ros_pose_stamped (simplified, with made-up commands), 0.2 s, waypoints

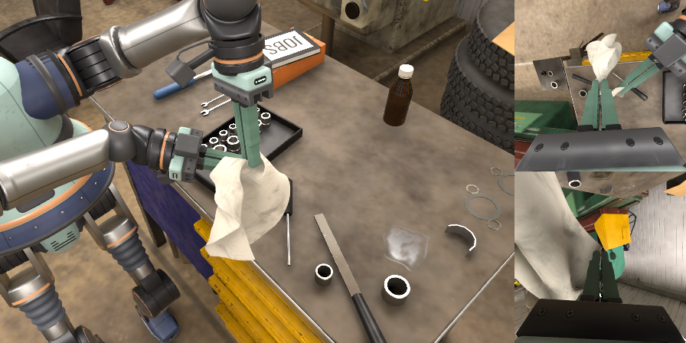R 457 305 1130, 69 68 -23, -63 73 26, 2. L 493 269 1210, 21 -10 -97, -98 2 -21, 3. Camera 843 4 1651, -53 42 -73, 65 76 -4
right_pose: {position: {x: 0.4571, y: 0.3055, z: 1.1299}, orientation: {x: -0.197, y: 0.760, z: 0.309, w: 0.537}}
right_gripper: {position: 0.0019}
left_pose: {position: {x: 0.4931, y: 0.2688, z: 1.2104}, orientation: {x: -0.691, y: 0.713, z: -0.111, w: 0.041}}
left_gripper: {position: 0.0026}

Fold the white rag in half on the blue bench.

right_pose: {position: {x: 0.4632, y: 0.2985, z: 1.1673}, orientation: {x: -0.292, y: 0.768, z: 0.239, w: 0.517}}
right_gripper: {position: 0.0003}
left_pose: {position: {x: 0.5088, y: 0.2929, z: 1.2414}, orientation: {x: -0.692, y: 0.712, z: -0.112, w: 0.037}}
left_gripper: {position: 0.0000}
